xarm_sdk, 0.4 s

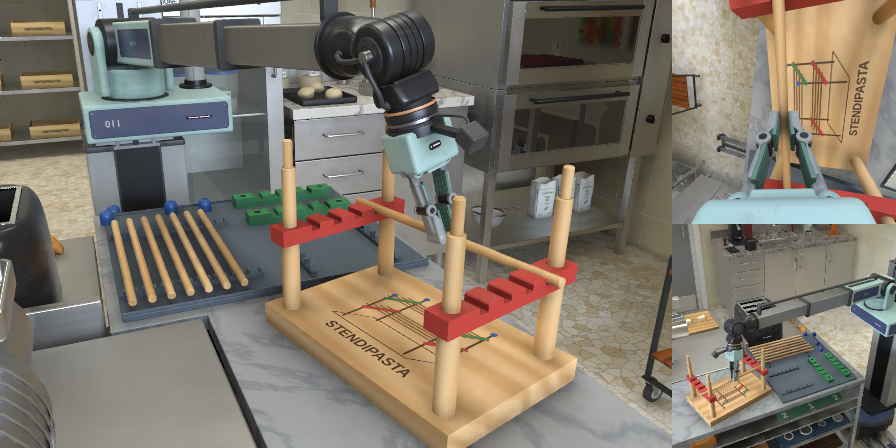R 1073 249 155, 16 25 -95, 23 -95 -21, 11. Base. Camera 1680 -160 437, -86 37 -36, 40 92 0
arm.set_servo_cartesian([1073.0, 248.7, 155.0, -167.4, -12.0, 11.0])
arm.set_gripper_position(95)
base.move(0.0, 0.0, 0.0)

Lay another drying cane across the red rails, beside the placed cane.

arm.set_servo_cartesian([1073.0, 248.7, 154.2, -167.4, -11.9, 11.0])
arm.set_gripper_position(228)
base.move(0.0, -0.1, 0.0)
